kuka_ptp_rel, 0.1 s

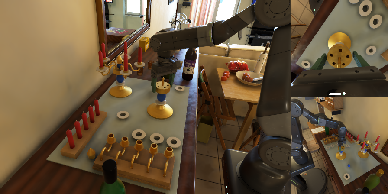R joints 19 28 81 0 72 -155, 496 -219 144, 0 0 -100, 69 72 0, 86. Torso joints 514. Base. Camera 408 521 563, 18 -82 -54, -97 -25 4

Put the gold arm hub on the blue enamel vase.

PTP_REL {A1 0.04, A2 0.05, A3 0.00, A4 0.00, A5 -0.05, A6 -0.04}
GRIP(86.2)
